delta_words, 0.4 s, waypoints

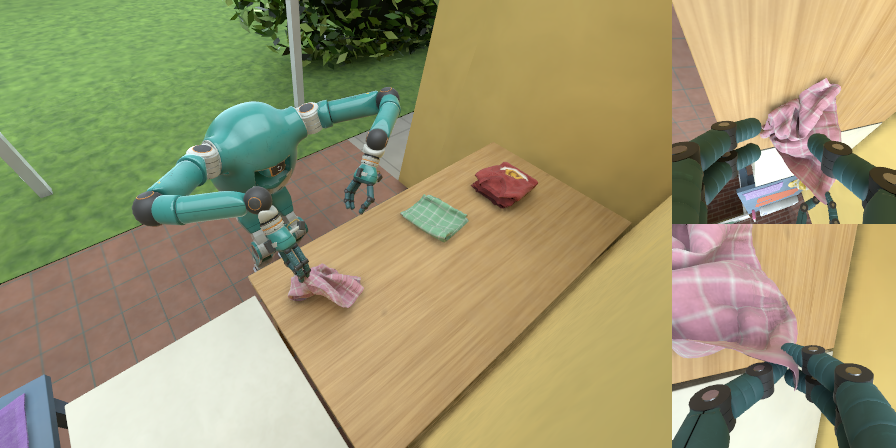R -79 759 458, 46 75 -48, 56 -66 -49, 0, tips 0 -6 147, 12 5 148, -12 7 148. L 87 792 748, -26 76 -59, 63 -33 -71, 37, tips 0 28 146, 12 -26 147, -12 -26 147. Base. Camera 1763, 2 76 65, 100 -2 0

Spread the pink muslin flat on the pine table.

R right 5 up 52 away 7 tipnear 2 cw 2 tipright 1t500523487i500482491m500481491 L right 0 tipaway 0 close 1t500500500i500500500m500500500 B500500500
